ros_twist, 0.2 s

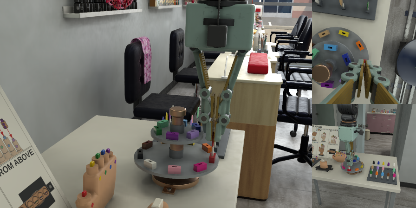R 587 -106 967, 0 0 -100, -100 -1 0, 2. Camera 515 586 1215, 26 -93 -28, -96 -27 2

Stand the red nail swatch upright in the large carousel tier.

twist: {linear: {x: 0.000, y: 0.000, z: 0.000}, angular: {x: 0.00, y: 0.00, z: 0.00}}
gripper: {position: 0.013}
